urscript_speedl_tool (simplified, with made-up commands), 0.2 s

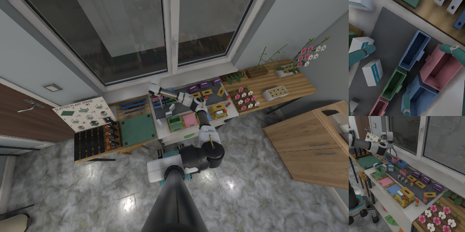R -144 1038 564, 1 100 -2, -28 2 96, 152, tips 0 -81 199, 72 42 199, -72 41 200. Base. Camera 1929, 0 93 36, 100 0 0

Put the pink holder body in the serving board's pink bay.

speedl(in_tool([0.059, 0.163, 0.012, 0.00, 0.00, 0.00]), a=5)
rq_move(33)
set_thumb([0.000, 0.000, 0.000])
set_index([0.000, 0.000, 0.000])
set_middle([0.000, 0.000, 0.000])
set_base([0.000, 0.000, 0.00])
